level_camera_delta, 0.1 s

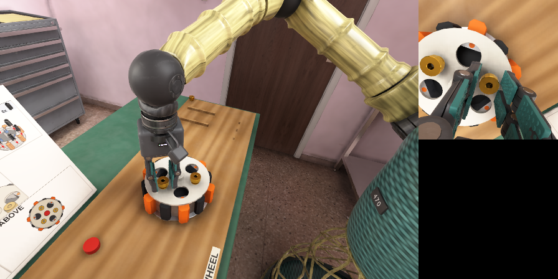R -69 356 314, 1 100 0, -95 1 -32, 30. Camera 463, 6 60 80, 99 -10 0

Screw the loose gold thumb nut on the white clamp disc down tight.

R500500499500448500500
